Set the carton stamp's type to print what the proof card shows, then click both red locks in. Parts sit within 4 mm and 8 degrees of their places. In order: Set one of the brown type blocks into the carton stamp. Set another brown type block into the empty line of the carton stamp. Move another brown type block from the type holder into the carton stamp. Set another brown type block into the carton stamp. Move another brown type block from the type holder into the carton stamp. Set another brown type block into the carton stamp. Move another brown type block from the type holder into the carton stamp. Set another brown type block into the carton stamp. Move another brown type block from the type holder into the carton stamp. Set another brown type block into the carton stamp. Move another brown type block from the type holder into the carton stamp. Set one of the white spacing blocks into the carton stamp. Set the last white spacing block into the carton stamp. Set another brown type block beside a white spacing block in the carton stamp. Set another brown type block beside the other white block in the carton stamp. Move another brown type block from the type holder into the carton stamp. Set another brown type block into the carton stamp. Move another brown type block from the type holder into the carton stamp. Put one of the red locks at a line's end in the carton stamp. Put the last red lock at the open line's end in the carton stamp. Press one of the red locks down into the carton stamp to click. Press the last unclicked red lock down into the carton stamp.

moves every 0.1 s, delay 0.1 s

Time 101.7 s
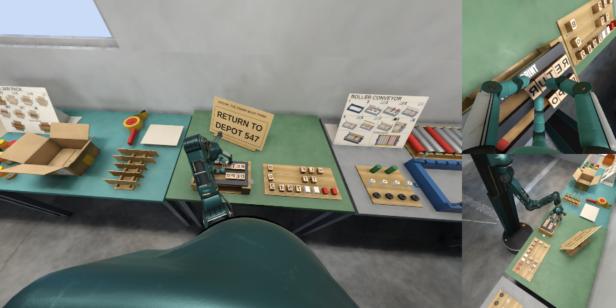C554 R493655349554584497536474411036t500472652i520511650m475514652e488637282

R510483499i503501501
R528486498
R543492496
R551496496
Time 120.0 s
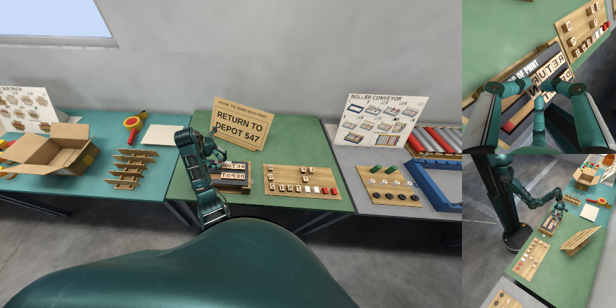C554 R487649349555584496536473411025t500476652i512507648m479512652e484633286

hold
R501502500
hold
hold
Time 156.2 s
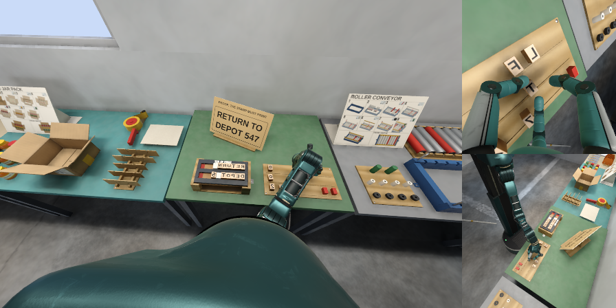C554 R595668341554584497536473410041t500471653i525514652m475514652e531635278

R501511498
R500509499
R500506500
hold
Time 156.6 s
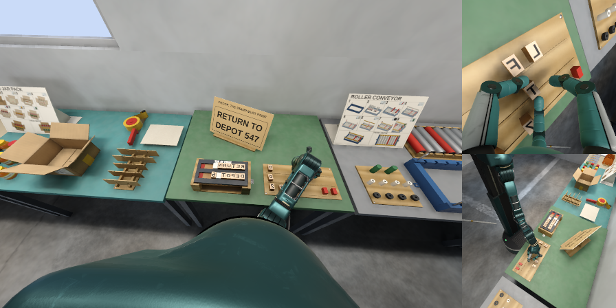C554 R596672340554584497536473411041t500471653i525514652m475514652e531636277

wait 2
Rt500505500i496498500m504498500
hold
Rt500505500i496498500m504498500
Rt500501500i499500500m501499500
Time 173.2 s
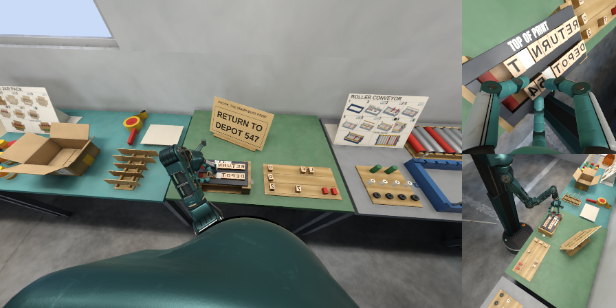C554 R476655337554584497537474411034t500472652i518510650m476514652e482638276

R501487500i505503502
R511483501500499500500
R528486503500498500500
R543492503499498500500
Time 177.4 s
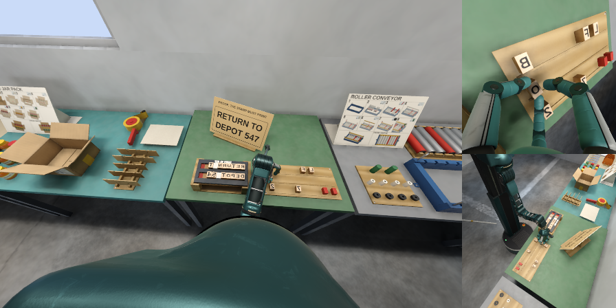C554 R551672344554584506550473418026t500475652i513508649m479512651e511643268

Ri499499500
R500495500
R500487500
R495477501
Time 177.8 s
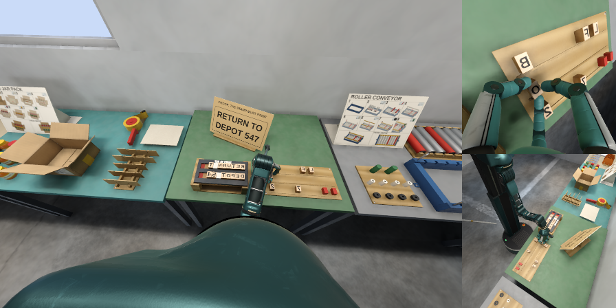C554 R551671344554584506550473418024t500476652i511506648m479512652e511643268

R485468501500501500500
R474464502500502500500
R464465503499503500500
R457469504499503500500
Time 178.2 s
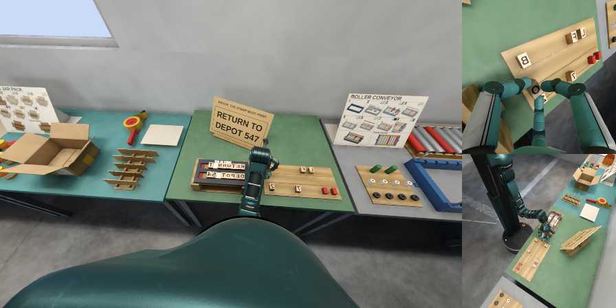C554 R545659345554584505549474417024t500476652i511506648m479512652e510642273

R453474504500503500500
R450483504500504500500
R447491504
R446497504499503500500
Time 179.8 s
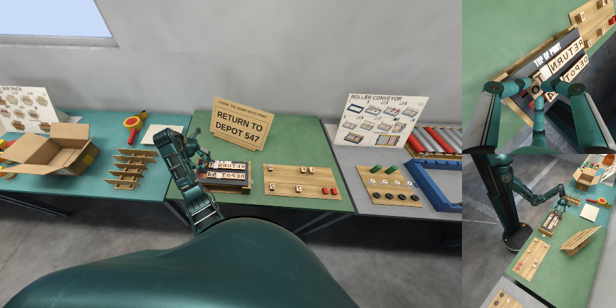C554 R470651350555584496536472411024t500476652i511506648m479512652e475629287

hold
R500500500
R499501500500498500500
R499503500500495499500
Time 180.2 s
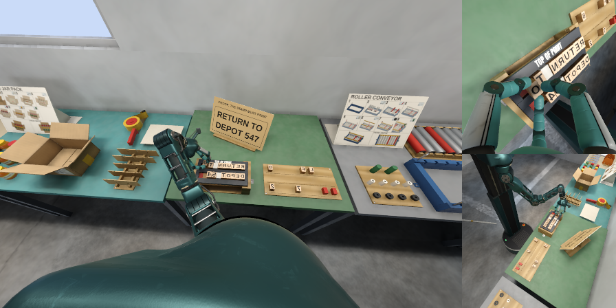C554 R469651350555584496536473411024t500476652i511506648m479512652e475630287

R499504500500494498500
R500505500
R501505500
R502505500
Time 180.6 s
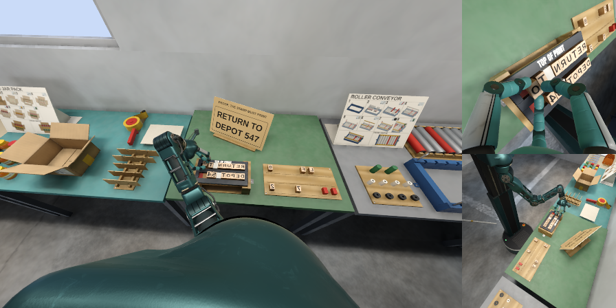C554 R469653350556583500541472413024t500476652i511506648m479512652e475631286

R502505500
R502505500
R502503500
R502501500
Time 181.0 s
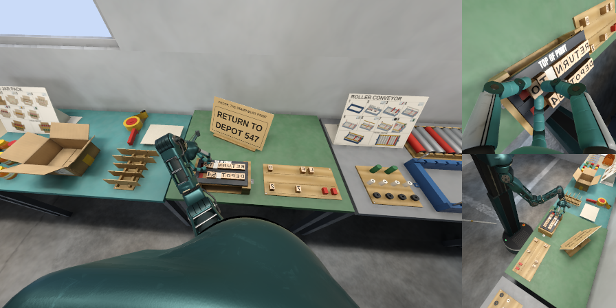C554 R470655350556583499541472413024t500476652i511506648m479512652e476631285

hold
hold
hold
Rt500504498m505497498
Rt500499500m501500500
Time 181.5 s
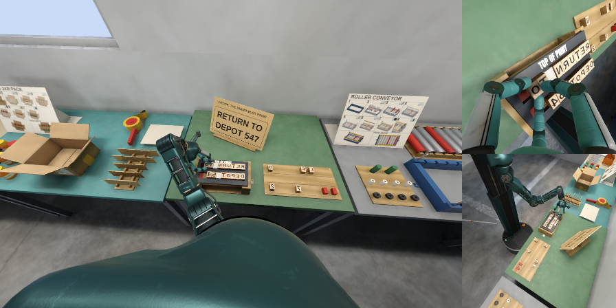C554 R470656350556583499541472413024t500476652i511506648m479512652e477632285

Ri501501500m499500500
Rt500499500i502501500m499501500
Rt500498500i503502500m498501500
hold
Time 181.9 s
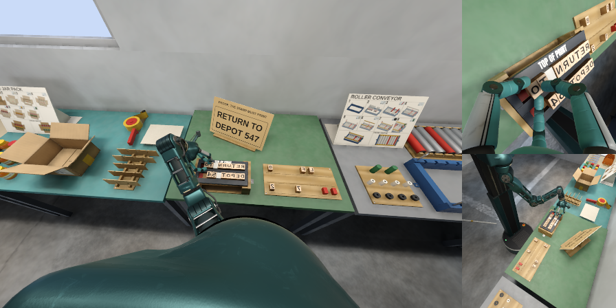C554 R470656350556583500541472413027t500474652i512507648m478513652e477632285

Rm498501500
Rt500499500m500500499
hold
R500499499m501500500
R501494499
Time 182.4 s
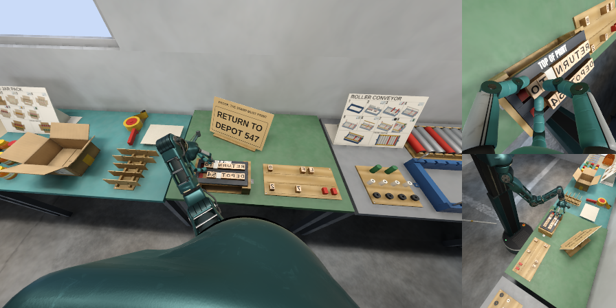C554 R470655350556583500541472413031t500472652i514508648m477513651e477632285

R501486500i505503502m500500501
R511483498i508504503m499501500
R528486495500501500500i508505503m499501500
R544493491500502500500i506503502
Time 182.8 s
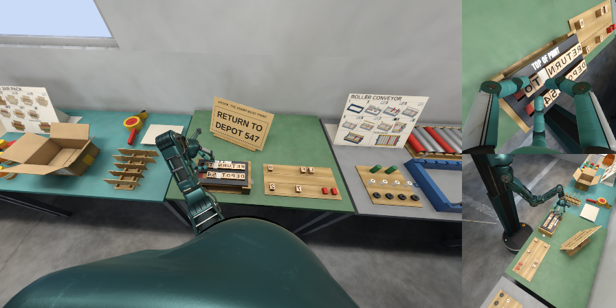C554 R474650350556583500541472413035t500472652i519511650m476514652e477631286

R552497489500502500500i504502502
R554499489499502500500
R554499489499502500500
R554500489500502500500
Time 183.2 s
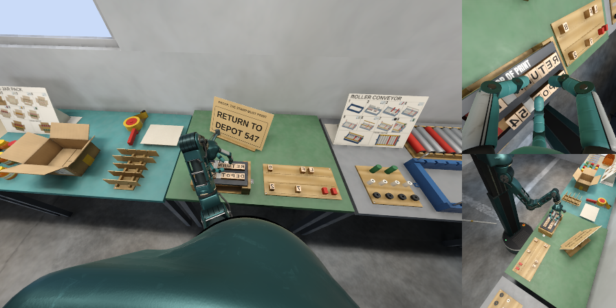C554 R495649346555583498539472412040t500472652i524514652m476514652e486636283

R554500489500502500500
R554500489500503500500
R554500489
R554503489500502499500
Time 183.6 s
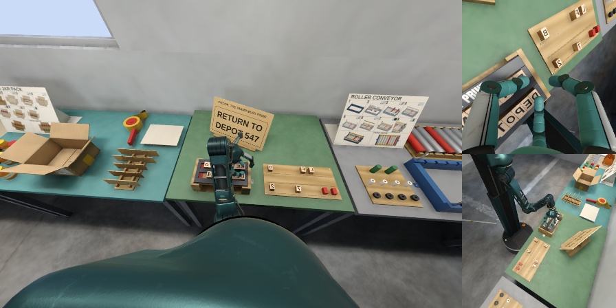C554 R518649341555584496536473411040t500472652i524514652m476514652e497640279

R553505489500502499500
R552509489500502500500
R552512490500502500500
R552515490500502500500
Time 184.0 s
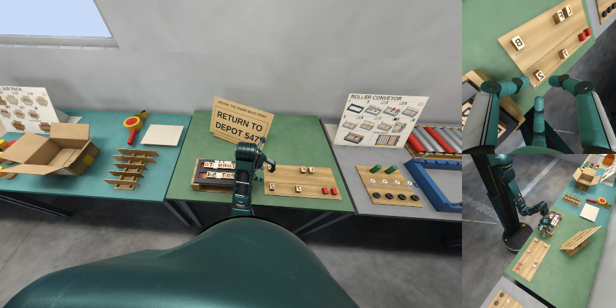C554 R540652336554584495533473410040t500472652i524514652m476514652e507642274

R552515490500502500500
R552516489500502500500
R552515489500502500500
R550515489500502500500
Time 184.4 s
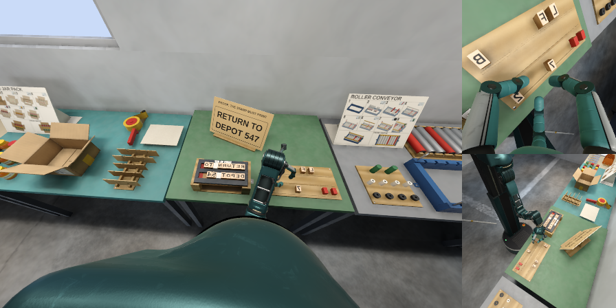C554 R563658332554584493531473409040t500472652i524514652m476514652e514642270

R548514490500502499500
R539514492
R526513495
R512510498501500500500
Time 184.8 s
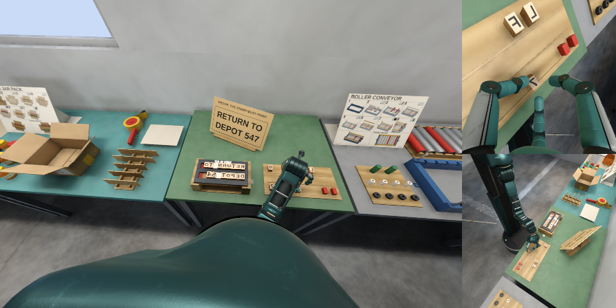C554 R581664328554584491528472408040t500472652i524514652m476514652e520642269

R504505499
hold
hold
hold
R501504499
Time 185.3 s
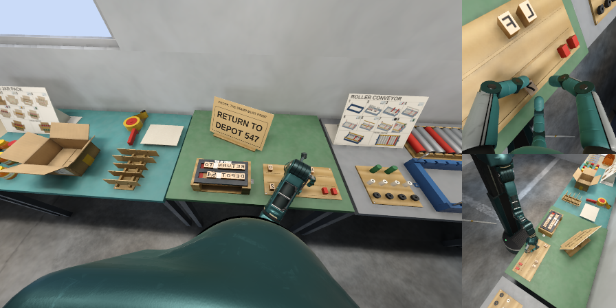C554 R583666327554584492528473408040t500472652i524514652m476514652e521642268

R502508497500499500500
R502511497
R501511498
R501509500
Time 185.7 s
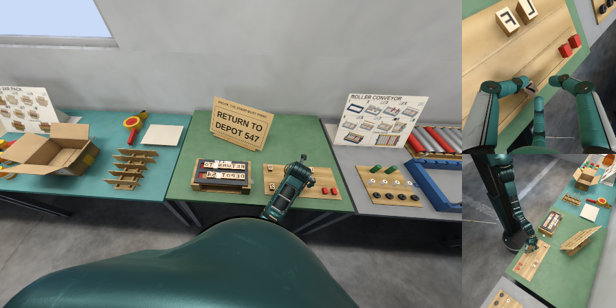C554 R584669327554584493529473408040t500472652i524514652m476514652e521642266

R500506500
hold
hold
hold
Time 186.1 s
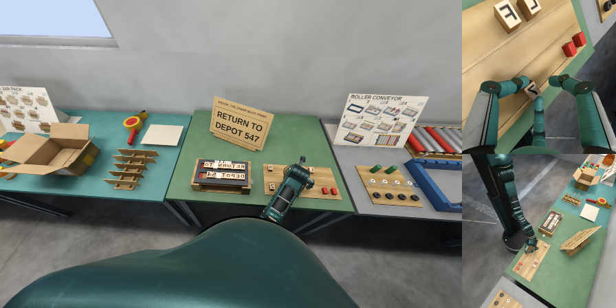C554 R584672326554584492529473408040t500472652i524514652m476514652e520643266

Rt500504500i496498500m503498500
hold
Rt500504500i496498500m503498500
Rt500501500i499499500m501500500
Rt500503499i496498498m505497498
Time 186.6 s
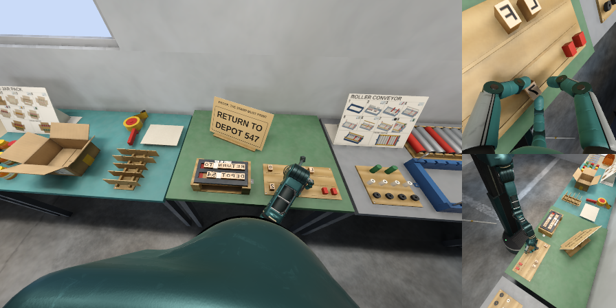C554 R584672326554584493529473408034t500475652i521512652m477513652e520643266

Rt500506497i492495496m509495496
Rt500508496i491495495m511494495
hold
Rt500508497
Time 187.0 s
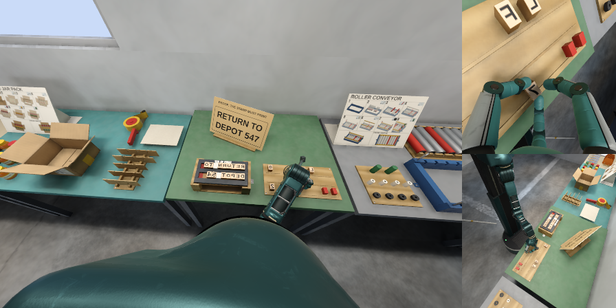C554 R584672326554584493529473408026t500476652i514508649m479512652e520643266

Rt500508498i498499500
hold
hold
R500495500
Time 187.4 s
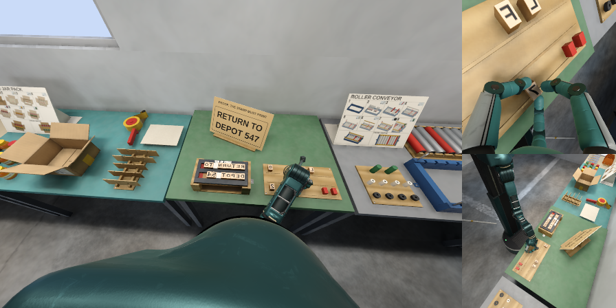C554 R584672326554584493529473408024t500476652i511506648m479512651e520643266

R500486500
R492477501
R477473502
R462475504499499500500
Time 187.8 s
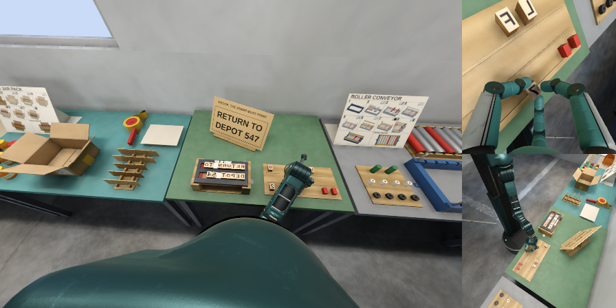C554 R582667327554584493529473408023t500476652i510506648m479512651e521642267

R451480505
R447483505500499500500
R446484505500499500500
R446484505
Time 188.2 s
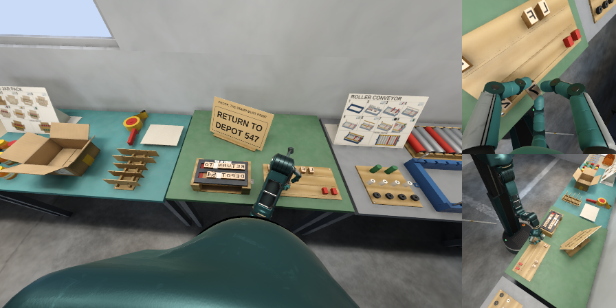C554 R564657328554584494531473409023t500476652i510506648m479512651e515643268

R445484505
R445484505500499500500
R444486505
R444490506499499501500
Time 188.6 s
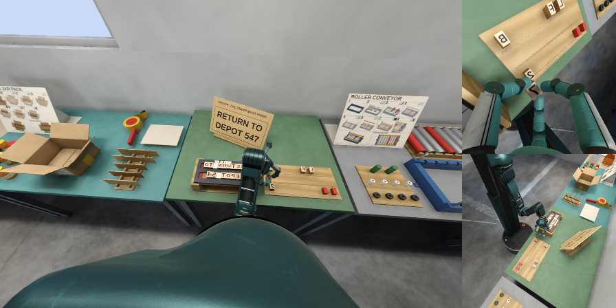C554 R540650331555583494532473409023t500476652i510506648m479512651e507643270

R444494506499499501500
R444497505
R444499505500499500500
R443500506
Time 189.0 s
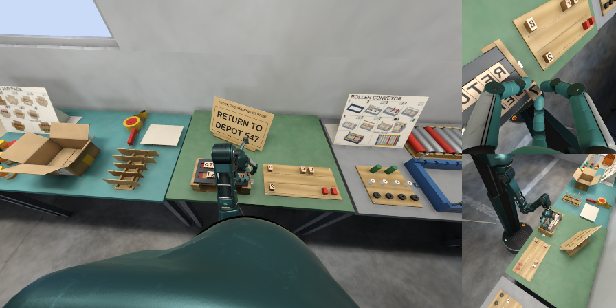C554 R517647333555584495533473410023t500476652i510506648m479512651e498642274

R443500506500499501500
R443500505500499501500
R443500505
R444500505500499500500
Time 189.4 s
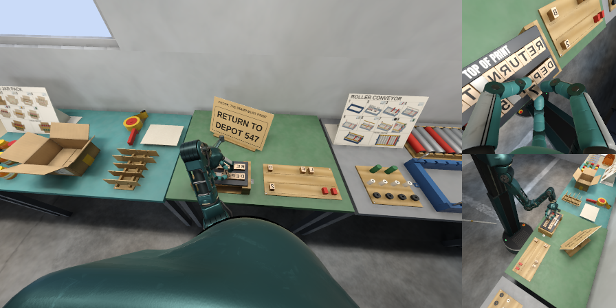C554 R493647335555584495534473410023t500476652i510506648m479512651e487639277

R446500505
R458504504500499501500
R477512503
R492513501
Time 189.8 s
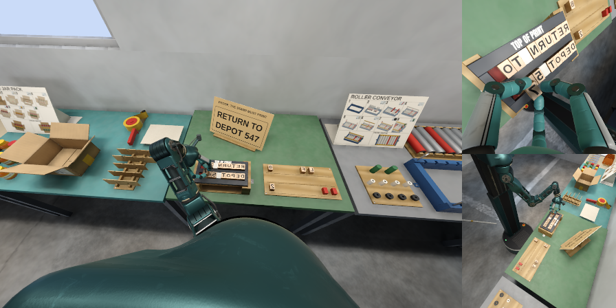C554 R471648337555583496535472411023t500476652i510506648m479512651e476634280

R499508500
hold
hold
hold
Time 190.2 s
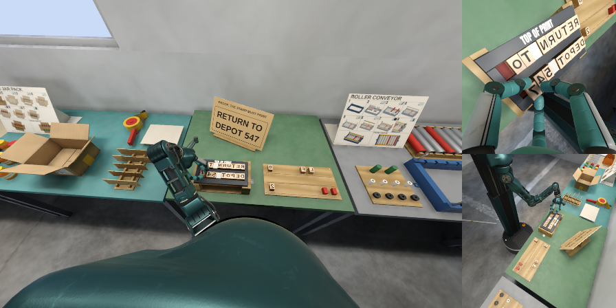C554 R468652337555584496536472411023t500476652i510506648m479512651e476635279

R501500500
R502502500501499501500
R502504500
R502505500
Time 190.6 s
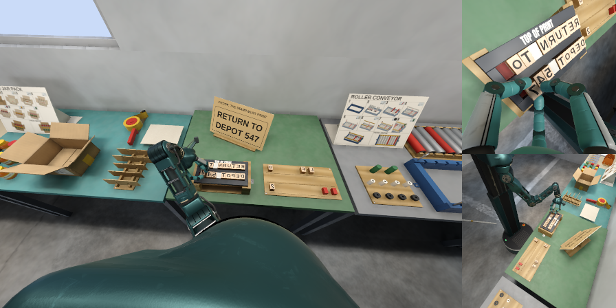C554 R469652337554584497536473411023t500476652i510506648m479512651e477635279

R501506500
R501506500
R501505500
R502504500
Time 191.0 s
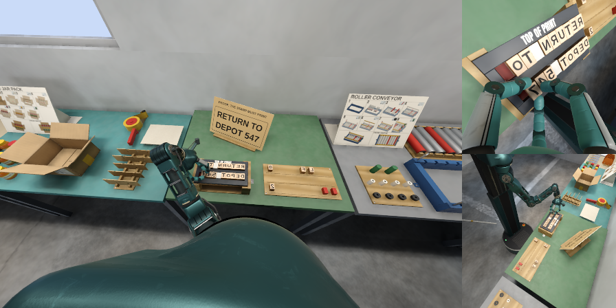C554 R469654337554584497537474411023t500476652i510506648m479512651e478636278

R502503499
R502502499
R502500500
hold
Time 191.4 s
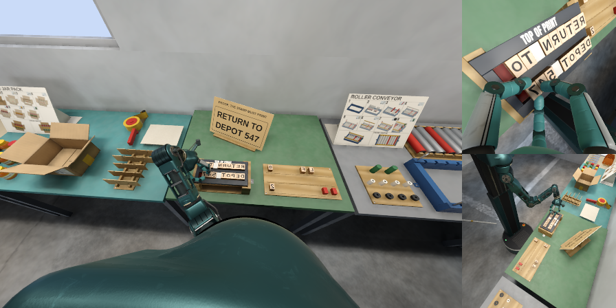C554 R470656337554584497537474411023t500476652i510506648m479512651e478636277

hold
hold
Rt500504498m505497498
R500500499t500501500m501500500
Rt500499500i501501500m499500500
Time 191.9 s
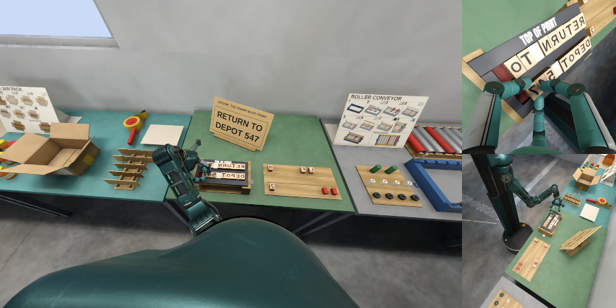C554 R470656337554584497537474411024t500476652i510506648m479512651e479637277

Rt500498500i502501500m499501500
Rt500498500i503502501m498501500
Rt500498500m498501500
Rt500498500i502501500
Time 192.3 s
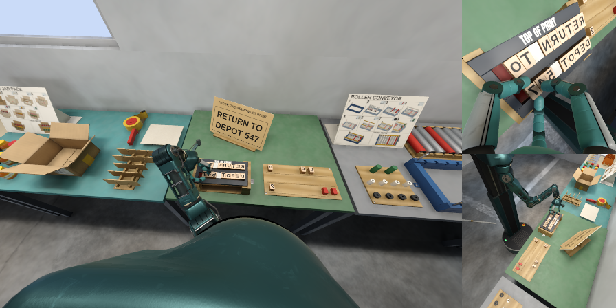C554 R470656337554584497537474411029t500473652i512507648m477514652e479637277

Rm500500499
Rm501499500
hold
Rt500499500
R500499500
R500494500
R501485500i503502501
R512482499i507504503m499500500
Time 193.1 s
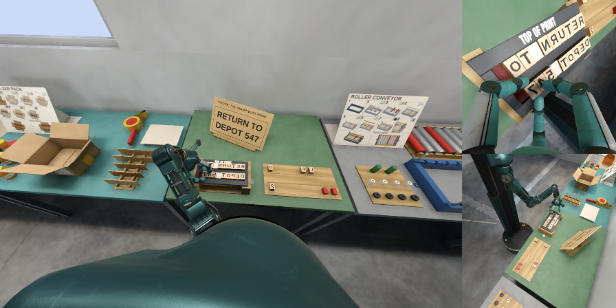C554 R470655337554584497537474411031t500471652i514508648m477513652e478636277

R531486498i509505503
R547493496i507504503
R555497496i505503502m499501500
R556499495
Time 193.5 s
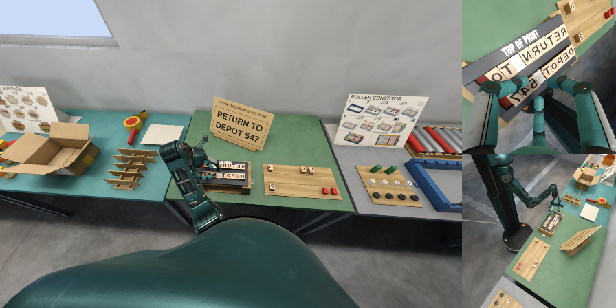C554 R482649336553584497537474411037t500471652i522513651m476514652e483637278

R557500495
R557500495
R557500496
R556500496
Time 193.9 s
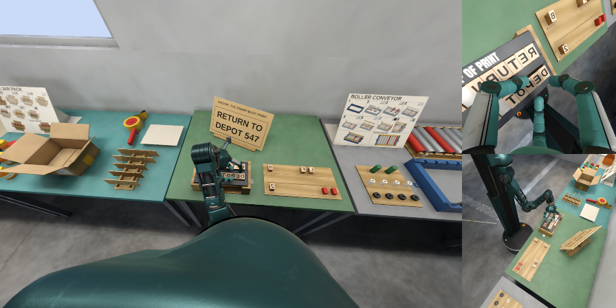C554 R506649334553585497537474411040t500471652i524514652m475514652e494641274

R556500495
R556502495
R556505495
R557507496
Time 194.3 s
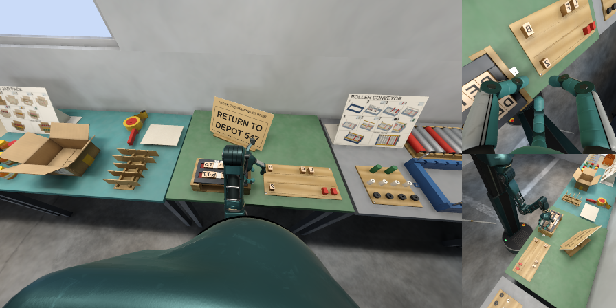C554 R529649332553585497537474411040t500471652i524514652m475514652e504643272

R556508496500500499500
R556509496
R556509496
R556509496
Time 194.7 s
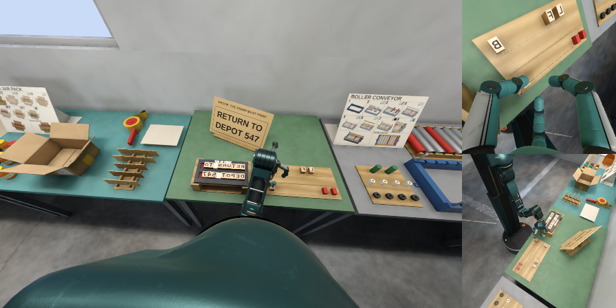C554 R553653331554584497537473411040t500471652i524514652m475514652e512643270

R555509495500500499500
R555509495
R556509496
R555509496
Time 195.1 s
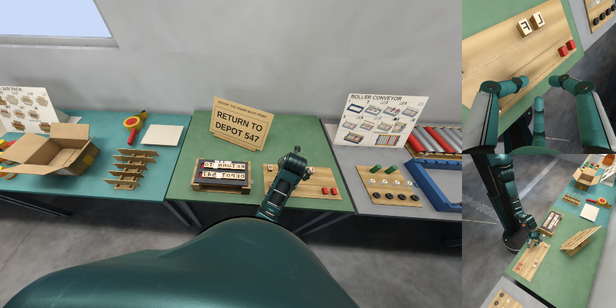C554 R577656329554584497536473411040t500471652i524514652m475514652e522641270

R556509496
R556509496
R556509495
R554509495
